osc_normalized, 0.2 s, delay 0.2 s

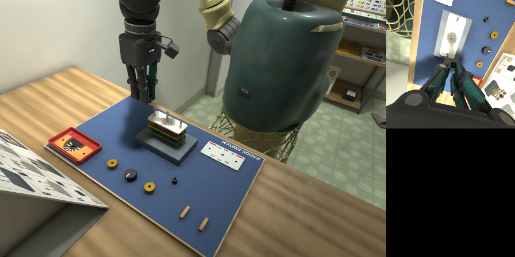R 629 -63 968, 1 0 -100, 98 20 1, 11. Camera 927 346 1291, -59 -47 -65, -68 73 10

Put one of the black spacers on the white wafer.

[-0.007, 0.001, -0.013, 0.000, 0.000, 0.000, 1.00]
